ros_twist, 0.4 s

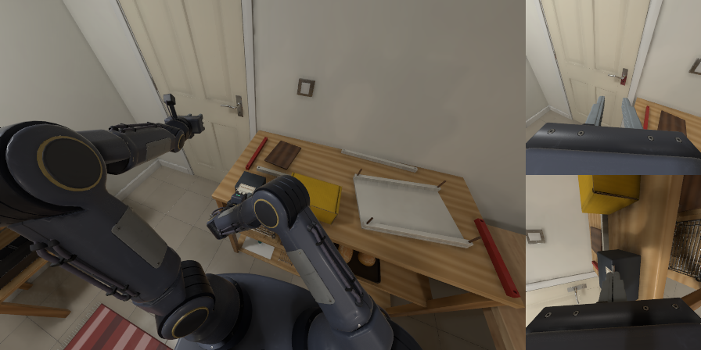R 468 189 945, 89 -15 -42, -43 -1 -90, 0. L 575 421 1235, 94 23 -27, 24 -97 0, 30. Base. Head 14 48. Camera 49 22 1586, 65 16 -75, 25 -97 0

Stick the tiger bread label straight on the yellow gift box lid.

right_twist: {linear: {x: 0.001, y: 0.006, z: 0.028}, angular: {x: -0.38, y: 0.05, z: 0.01}}
right_gripper: {position: 0.000}
left_twist: {linear: {x: 0.001, y: 0.001, z: -0.001}, angular: {x: 0.00, y: 0.00, z: 0.00}}
left_gripper: {position: 0.030}
cmd_vel: {linear: {x: 0.000, y: 0.000}, angular: {z: 0.000}}
head: {pan: 0.00, tilt: 0.00}
